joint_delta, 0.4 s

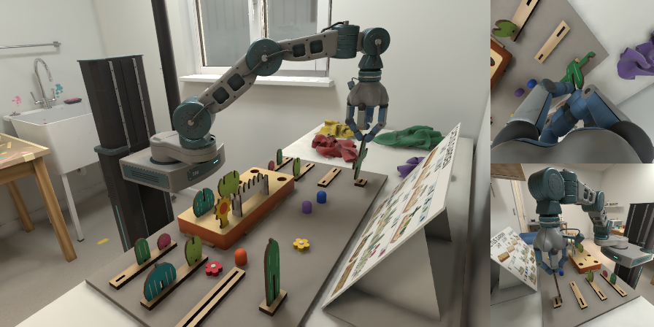R joints 12 -42 46 47 3 87 30, 658 211 177, 0 0 -100, 100 -5 0, 1, tips 0 -9 157, -23 0 96, 0 11 159, 16 0 126. Torso joints 549. Base. Camera 839 -701 477, -51 76 -39, 84 53 -6

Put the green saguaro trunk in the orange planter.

R592398348684486468525499t500507497i499500503m500492496r503500496 T498 B500500500
